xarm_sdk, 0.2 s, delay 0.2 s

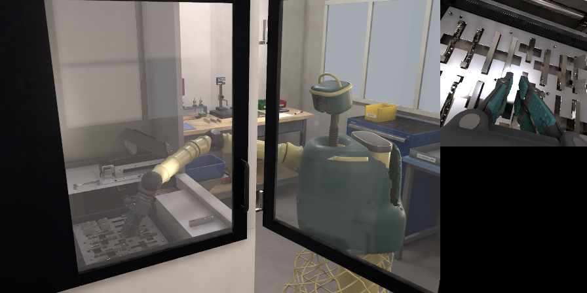R 978 139 130, 45 18 -87, 36 -93 0, 14. Base. Camera 750 1699 961, -10 -95 -29, -99 11 -1
arm.set_servo_cartesian([978.4, 139.3, 129.6, -179.9, -29.2, 21.2])
arm.set_gripper_position(104)
base.move(0.0, 0.0, 0.0)

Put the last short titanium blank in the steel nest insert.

arm.set_servo_cartesian([1012.8, 122.7, 105.9, -179.8, -29.9, 21.6])
arm.set_gripper_position(0)
base.move(0.1, 0.0, 0.0)
